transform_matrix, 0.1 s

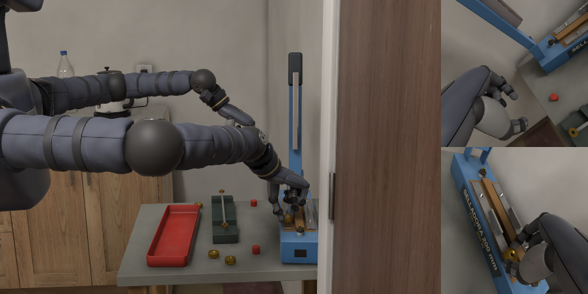R 668 -59 79, 6 2 -100, 90 44 6, 8, tips 14 32 123, 15 64 124, 6 45 62, -10 43 56, -22 42 51. L 621 274 152, 0 0 -100, -97 24 0, 19, tips 15 -23 125, 15 -70 126, 6 -43 74, -10 -41 66, -22 -39 59. Base. Camera 375 -1163 525, 13 96 -24, 99 -14 -2
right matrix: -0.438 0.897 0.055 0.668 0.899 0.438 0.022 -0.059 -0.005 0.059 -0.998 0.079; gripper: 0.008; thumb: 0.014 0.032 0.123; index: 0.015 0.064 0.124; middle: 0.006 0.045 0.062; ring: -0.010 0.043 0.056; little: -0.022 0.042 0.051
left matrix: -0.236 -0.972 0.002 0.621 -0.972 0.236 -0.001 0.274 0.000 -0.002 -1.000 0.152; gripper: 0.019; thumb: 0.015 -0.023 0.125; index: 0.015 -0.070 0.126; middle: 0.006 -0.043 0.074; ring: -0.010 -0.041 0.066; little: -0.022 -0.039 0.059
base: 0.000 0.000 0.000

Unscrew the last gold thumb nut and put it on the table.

right matrix: -0.436 0.898 0.056 0.668 0.900 0.435 0.020 -0.057 -0.006 0.059 -0.998 0.079; gripper: 0.010; thumb: 0.014 0.030 0.123; index: 0.015 0.066 0.124; middle: 0.006 0.045 0.063; little: -0.021 0.041 0.052
left matrix: -0.235 -0.972 0.002 0.621 -0.972 0.235 -0.002 0.275 0.001 -0.003 -1.000 0.152; ring: -0.010 -0.041 0.065; little: -0.021 -0.039 0.059
